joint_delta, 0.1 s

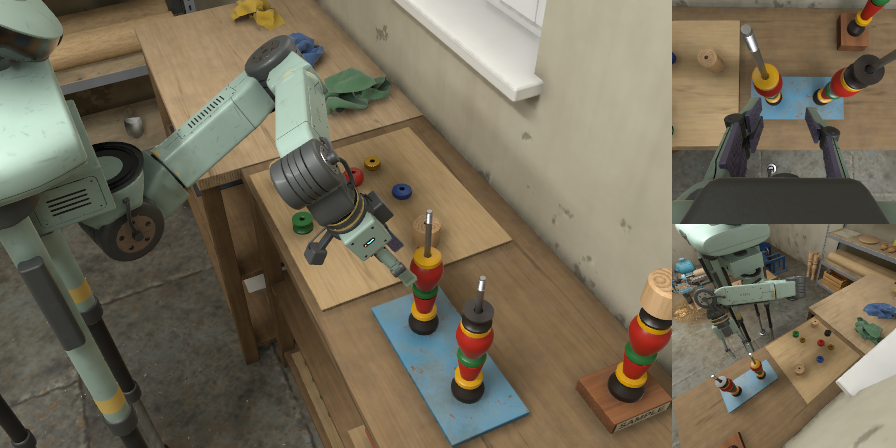R joints -15 111 68 122 91 104 78, 572 -300 237, 50 -5 -86, -9 -100 1, 56. Torso joints 595. Base. Camera 217 -881 953, 30 67 -68, 89 -46 -6

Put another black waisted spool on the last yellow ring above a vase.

R408477470577487496510500 B500500500
